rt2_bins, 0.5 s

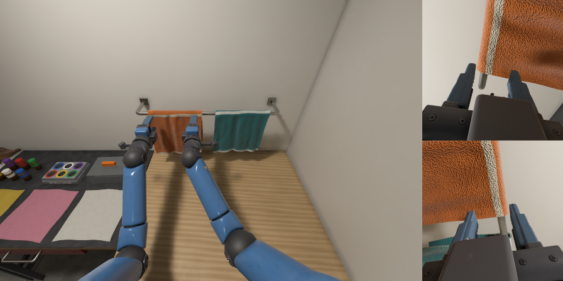R 757 78 999, 100 2 0, 0 0 100, 50. L 752 278 998, 100 2 0, 0 0 -100, 51. Base. Head 0 40. Camera 115 0 1433, 77 0 -64, 0 -100 0

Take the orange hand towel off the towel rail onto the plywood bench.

0 144 128 131 128 128 128 118 144 128 131 128 128 128 116 128 128 128 128 128
